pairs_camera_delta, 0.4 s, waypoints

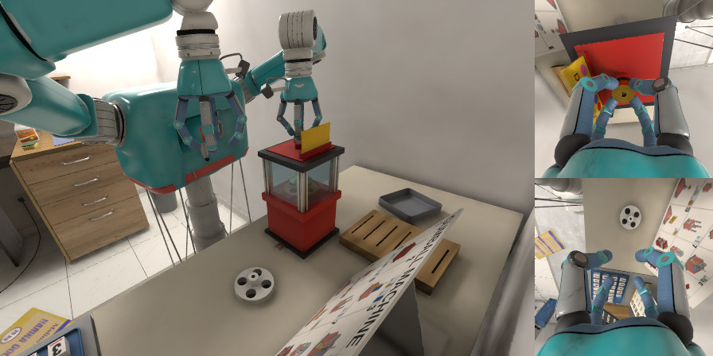R -89 -61 409, 6 89 45, 12 44 -89, 46, tips 0 -30 123, 29 0 123, 0 29 123, -29 0 123. L 79 -114 596, 8 89 45, -98 -3 22, 26, tips 0 18 121, 19 0 122, 0 -21 122, -20 0 122. Base. Camera 484, -7 -89 -45

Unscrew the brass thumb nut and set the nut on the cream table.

R: position x=+0 y=-1 z=+0 grip=+1 thumb thumb_x=+0 thumb_y=+0 thumb_z=+1 index index_x=+0 index_y=+0 index_z=+1 middle middle_x=+0 middle_y=+0 middle_z=+1 ring ring_x=+0 ring_y=+0 ring_z=+1 | L: position x=-1 y=-2 z=+0 rotation rx=-4.4 ry=-47.8 rz=-24.1 grip=-15 thumb thumb_x=+0 thumb_y=-13 thumb_z=-7 index index_x=-22 index_y=+0 index_z=-12 middle middle_x=+0 middle_y=+23 middle_z=-12 ring ring_x=+22 ring_y=+0 ring_z=-12 | base forward=+0 left=+0 turn_left=+0.0
